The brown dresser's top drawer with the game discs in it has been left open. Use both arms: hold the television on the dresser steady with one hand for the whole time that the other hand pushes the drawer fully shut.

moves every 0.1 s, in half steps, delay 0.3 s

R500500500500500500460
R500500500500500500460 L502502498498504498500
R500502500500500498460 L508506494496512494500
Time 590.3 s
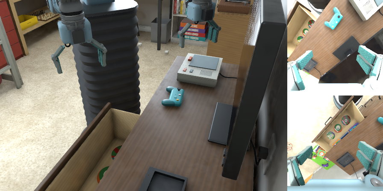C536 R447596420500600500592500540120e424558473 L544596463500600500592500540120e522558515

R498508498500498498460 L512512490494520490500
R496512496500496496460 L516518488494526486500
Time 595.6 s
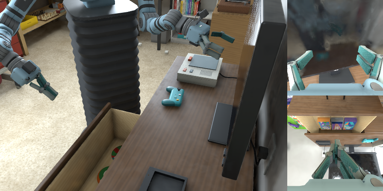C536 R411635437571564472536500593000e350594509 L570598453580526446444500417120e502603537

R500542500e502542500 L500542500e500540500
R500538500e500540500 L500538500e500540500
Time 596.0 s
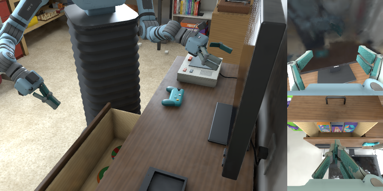C536 R411646437572564472536500593000e351604510 L570609453580526446444500417120e502613538

R500534500e498538500 L500536500e502538498
R500538500e500540500 L500538500e500538498
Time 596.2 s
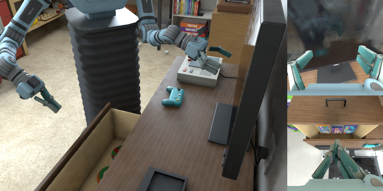C536 R411651437572564472536500593000e351609509 L570613453580526446444500417120e502617538

R500540500e500540500 L500540500e500540498
R500540500e500540500 L500540500e500540500
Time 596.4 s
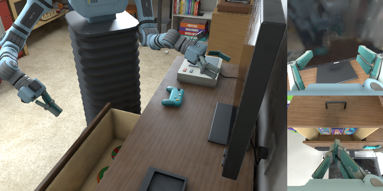C536 R411654437572564472536500593000e350613509 L570617453580526446444500417120e502621538

R500540500e500540500 L500538500e500540500
R500540502e500540500 L500540500e500540500
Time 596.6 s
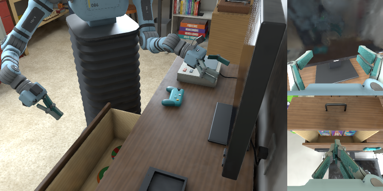C536 R411659437572564472536500593000e351618509 L570622453580526446444500417120e502626537

R500540502e500540500 L500540500e500540500
R500536500e498538500 L500536502e500538500
